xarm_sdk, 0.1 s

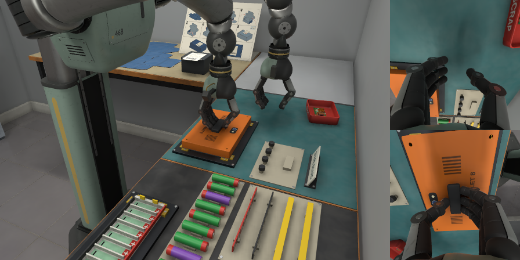R 415 -2 52, 1 0 -100, -100 0 -1, 18, tips 0 -19 145, 23 18 146, 0 17 146, -23 17 146. L 536 148 73, 0 0 -100, 100 -1 0, 37, tips 0 32 145, 23 -22 147, 0 -22 147, -23 -23 147. Base. Camera 669 -722 467, -36 79 -50, 91 41 -1
right.set_servo_cartesian([414.6, -1.9, 52.1, -179.6, -0.1, -89.9])
right.set_gripper_position(124)
right.move_thumb(0.0, -18.7, 144.9)
right.move_index(23.0, 17.5, 146.4)
right.move_middle(0.0, 17.3, 146.4)
right.move_ring(-23.0, 17.3, 146.1)
left.set_servo_cartesian([536.1, 148.0, 73.1, -179.8, 0.0, 89.6])
left.set_gripper_position(249)
left.move_thumb(0.0, 32.2, 145.2)
left.move_index(23.0, -22.3, 146.6)
left.move_middle(0.0, -22.4, 146.7)
left.move_ring(-23.0, -22.7, 146.8)
base.move(0.0, 0.0, 0.0)

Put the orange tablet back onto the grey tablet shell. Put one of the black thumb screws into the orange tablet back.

right.set_servo_cartesian([414.3, -1.8, 52.3, -179.7, -0.1, -90.0])
right.set_gripper_position(23)
right.move_thumb(0.0, 2.0, 136.1)
right.move_index(23.0, 7.2, 143.2)
right.move_middle(0.0, 7.1, 143.4)
right.move_ring(-23.0, 5.4, 141.4)
left.set_servo_cartesian([536.0, 148.0, 73.2, -179.8, 0.0, 89.6])
left.set_gripper_position(199)
left.move_thumb(0.0, 29.2, 144.2)
left.move_index(23.0, -20.3, 146.6)
left.move_middle(0.0, -19.4, 145.7)
left.move_ring(-23.0, -19.7, 145.8)
base.move(0.1, 0.1, 0.0)
